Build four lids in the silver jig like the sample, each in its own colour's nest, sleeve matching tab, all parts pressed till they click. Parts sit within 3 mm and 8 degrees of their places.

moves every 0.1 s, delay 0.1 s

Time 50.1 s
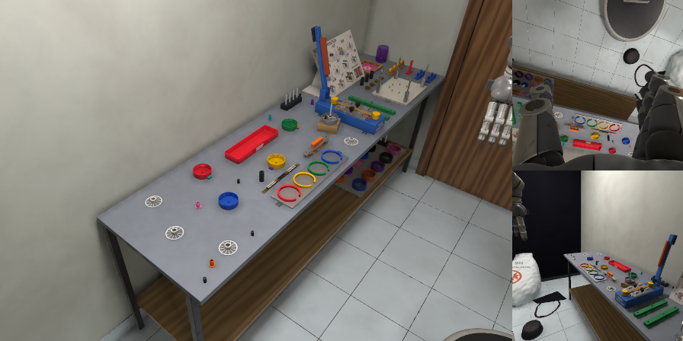C539 R695685539500600500457500410152t500408676i530590678m500590678r470590678e737581457

hold
B500500498
B500500491
B500500482
B500500473
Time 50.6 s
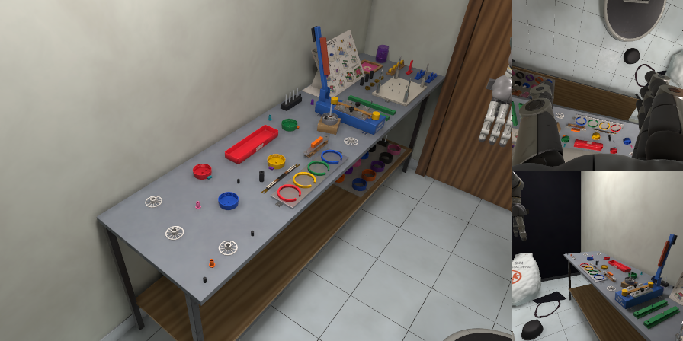C539 R698685540500600500455500411152t500408676i530590678m500590678r470590678e738581457

R501500500 B500500465
R501500500 B500500458
B500500451
B500500444
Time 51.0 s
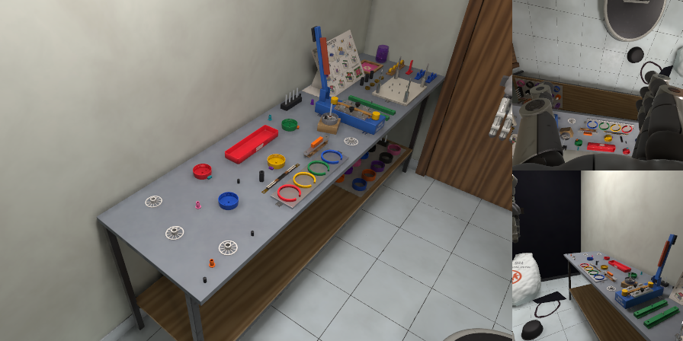C539 R714685545500600500444500417152t500408676i530590678m500590678r470590678e743581458

R501500501 B500500438
B500500433
B500500429
B500500425
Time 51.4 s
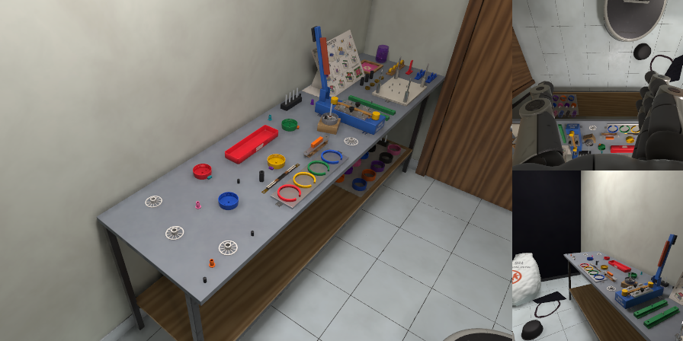C539 R740685550500600500428500431152t500408676i530590678m500590678r470590678e751581458

B500500423
B500500421
B500500421
B500500420
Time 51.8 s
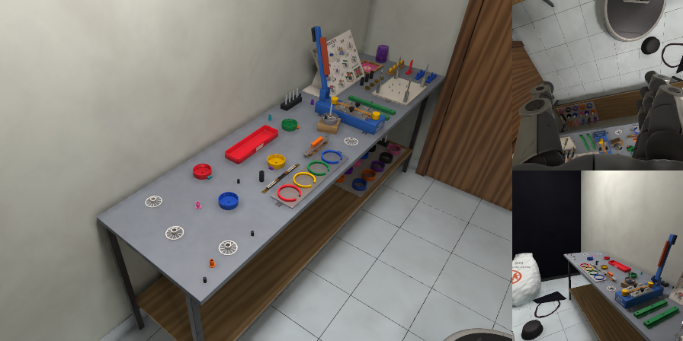C539 R768685548500600500415500447152t500408676i530590678m500590678r470590678e757581457

B500500422
B500500424
B500500427
B500500431
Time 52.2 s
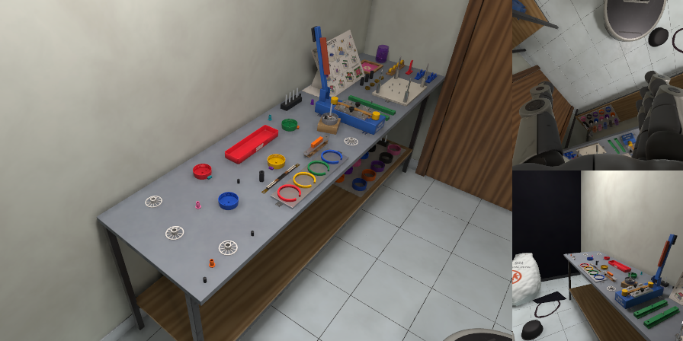C539 R801685538500600500404500472152t500408676i530590678m500590678r470590678e767581452

B500500436
B500500442
B500500448
B500500455
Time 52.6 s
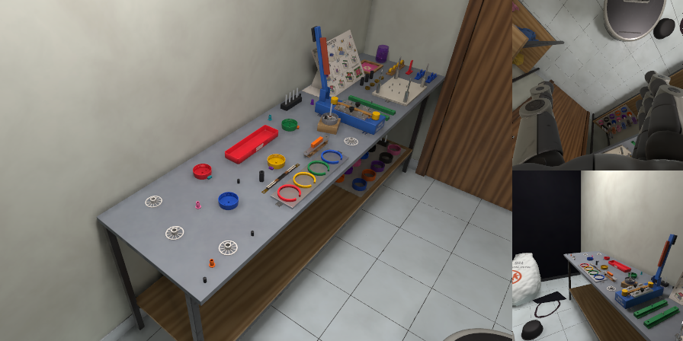C539 R822685526500600500400500490152t500408676i530590678m500590678r470590678e773581448

R499500500 B500500462
B500500470
B500500479
B500500488
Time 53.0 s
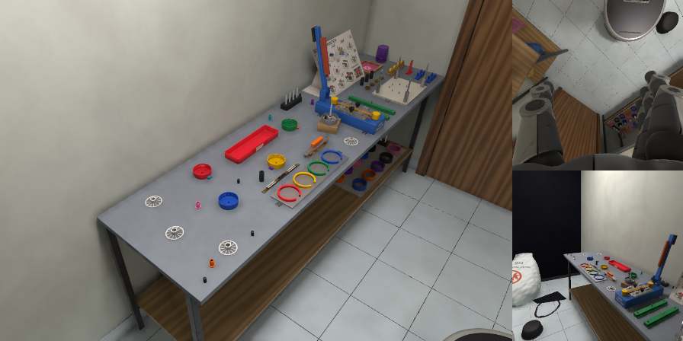C539 R831685518500600500400500500152t500408676i530590678m500590678r470590678e775581445

R499500501
B504500503
B510500511
B516500519
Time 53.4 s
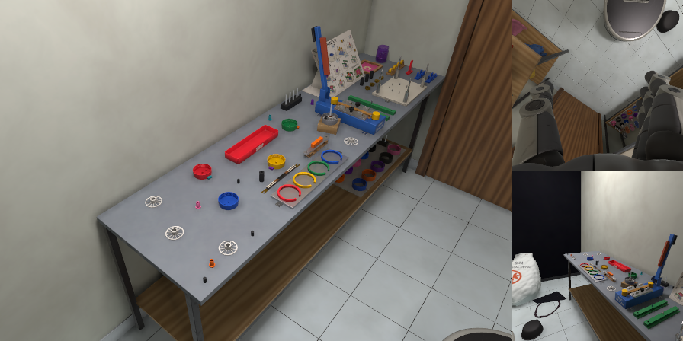C539 R831685520500600500400500499152t500408676i530590678m500590678r470590678e775581447

B522501526
R499500501 B528501532
B534501537
B539502544
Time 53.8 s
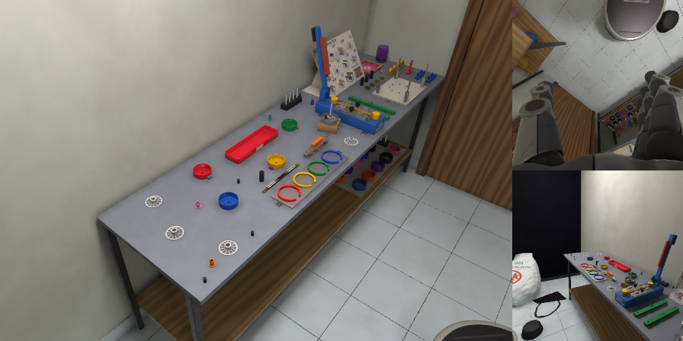C539 R822685537500600500400500491152t500408676i530590678m500590678r470590678e773581457

B544502551
B549502554
B554503559
R499500501 B558503565
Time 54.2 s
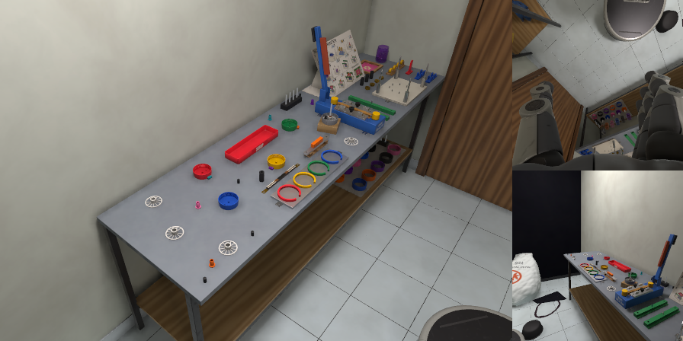C539 R797685573500600500404500473152t500408676i530590678m500590678r470590678e763581487

B561504568
B563504572
B566505574
B568505575
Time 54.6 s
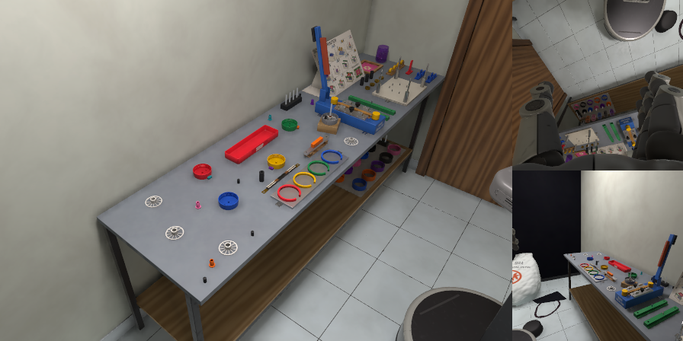C539 R758685609500600500412500452152t500408676i530590678m500590678r470590678e745581517

B570505577
B571505578
B571506579
R499499499 B570506579
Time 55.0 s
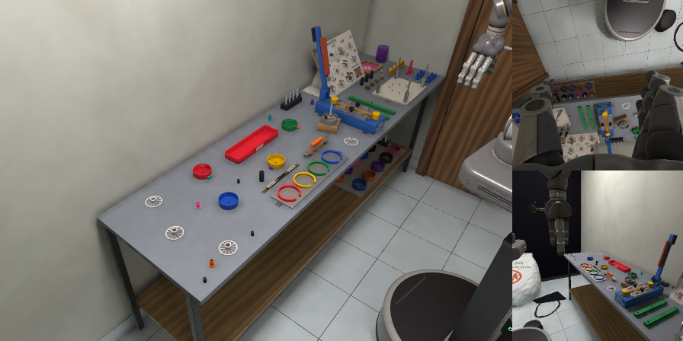C539 R708685637500600500427500432152t500408676i530590678m500590678r470590678e717581545

B569506576
B568505574
B566505572
B564505571
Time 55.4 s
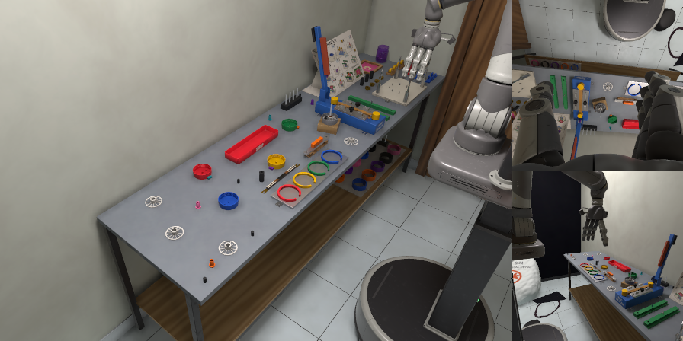C539 R661685651500600500443500418152t500408676i530590678m500590678r470590678e693581561

B561505567
B557504562
B553504557
B549503553
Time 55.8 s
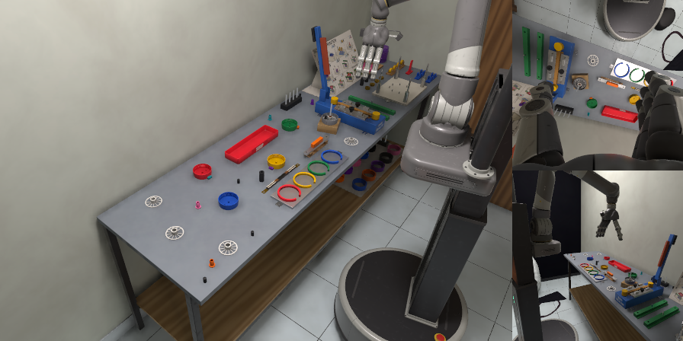C539 R606685654500600500464500407152t500408676i530590678m500590678r470590678e654581575

B544503547
R501500500 B539502542
B534502535
B528502528
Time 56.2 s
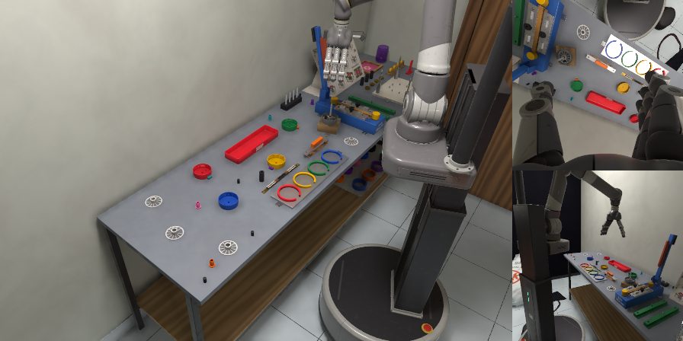C539 R573685650500600500477500403152t500408676i530590678m500590678r470590678e632581579

B522501521
B515501513
R502500501 B509501508
hold
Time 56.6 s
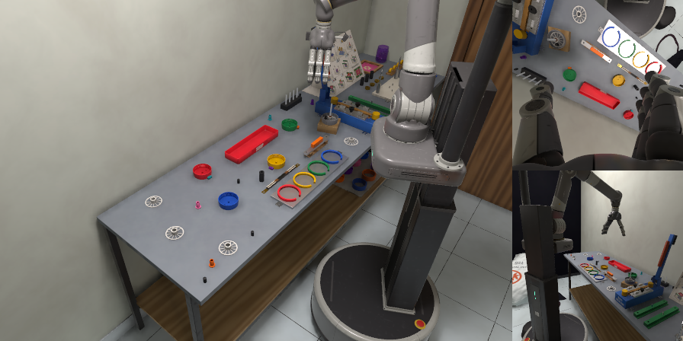C539 R560685648500600500482500402152t500408676i530590678m500590678r470590678e623581580

R501499500
hold
hold
hold
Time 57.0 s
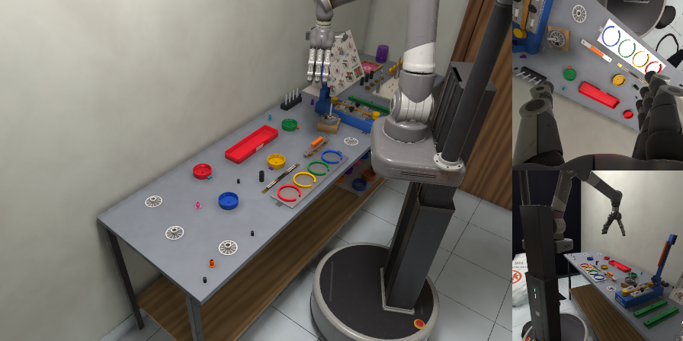C539 R561685648500600500482500402152t500408676i530590678m500590678r470590678e623581579

hold
hold
hold
Ri500502499r500502499 B500500500
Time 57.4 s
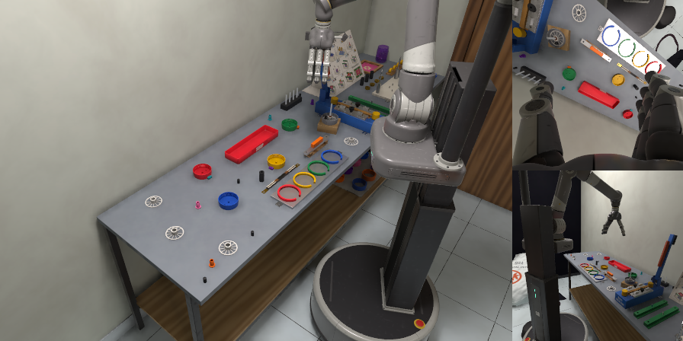C539 R560685647500600500482500402152t500408676i530590678m500590678r470590678e623581579

Ri500511495r500511495
Ri500517491r500517491
Ri500523487r500523487
Ri500521487r500521487
Ri500519487r500519487
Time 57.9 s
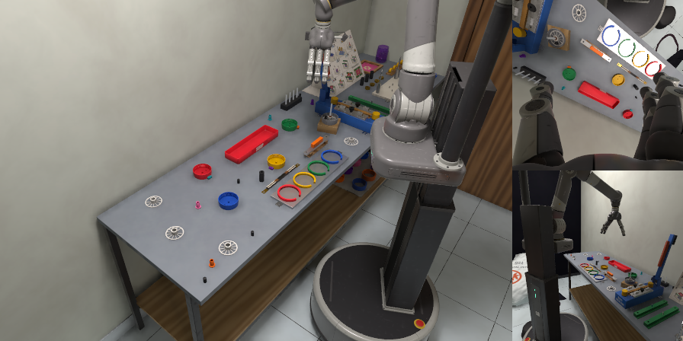C539 R560685647500600500482500402152t500407676i530610668m500590678r470610668e623581579

hold
Ri500506495r500506495
hold
R495499497500501500500t500509500m500492500
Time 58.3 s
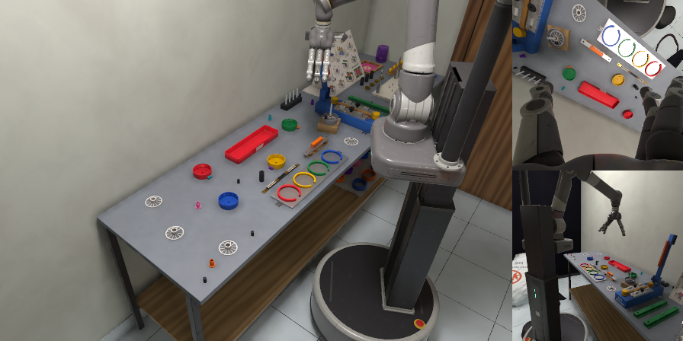C539 R560685647500600500482500402152t500407676i530624658m500590678r470624658e623581579

R487498491500502499500t500512500m500488500
R476497484500505499500t500511500m500489500
R465496477499508498500t500509499m500490499
R458496472499509497500t500508499m500489499
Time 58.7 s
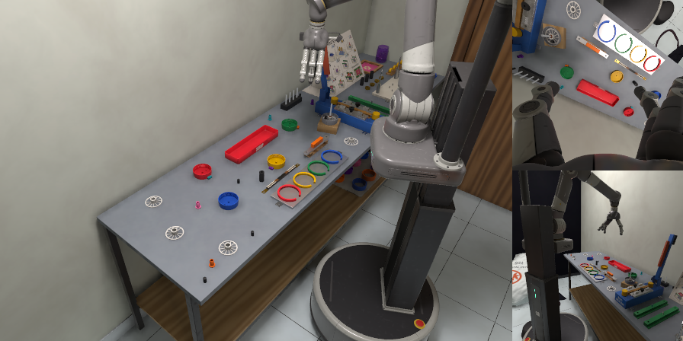C539 R550683641502600499475500403134t500420676i530625657m500577679r470625657e620581580

R453495469499510497500t500507500m500489500
R451495468499511498500t500507500m500488500
R451495468499511498500t500507500m500495500
R456507471498511498500t500507500m500495500
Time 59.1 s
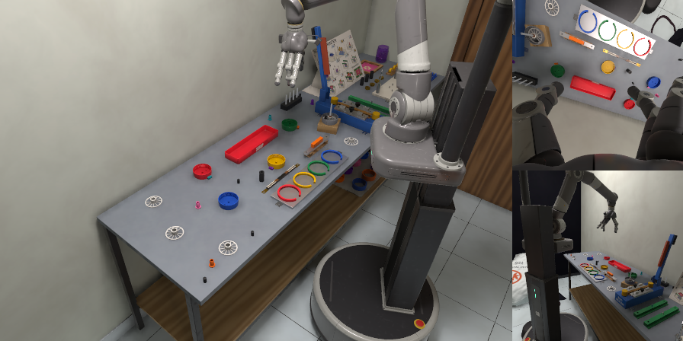C539 R532682628506600498461500408114t500427676i530625657m500564678r470625657e613583584

R464527476498511498500t500508500m500497500
R475544484498511498500t500501500m500495500
R487554493498510498500t500511501i500497502m500476499r500497502e481520526
R496558498498510499500t500502499i500500499m500499500r500500499
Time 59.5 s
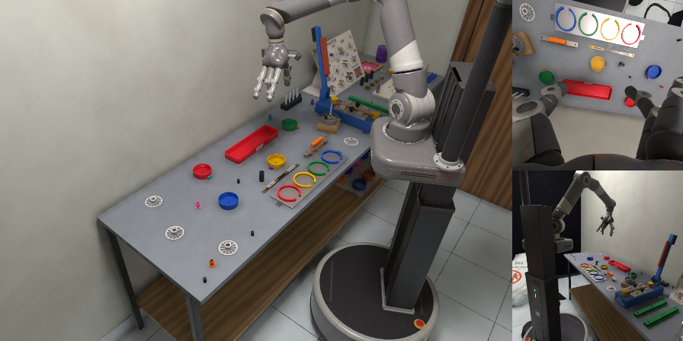C539 R517699618510599493444500417099t500433677i530624658m500556678r470624658e598593596

R500559501498511499500t500503499i500501499m500504500r500501499
R501560501498511499500t500500499
R500560501498511499500
R501560501498511499500
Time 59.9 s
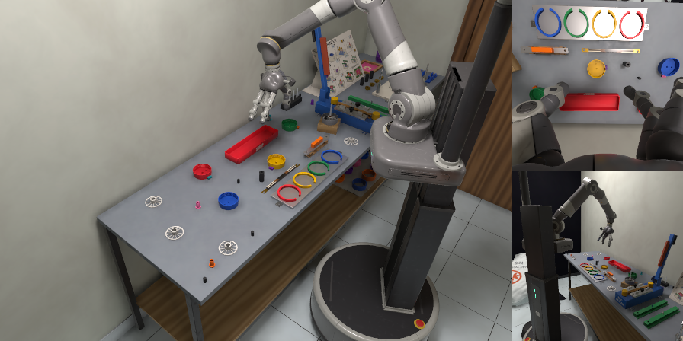C539 R517725618512599488430500428100t500437676i530625656m500559678r470625656e589603606

R502559501497511500500m500501500
R501559501497511500500e486533524
R501560502498511499500e485536523
R501557502498511500500
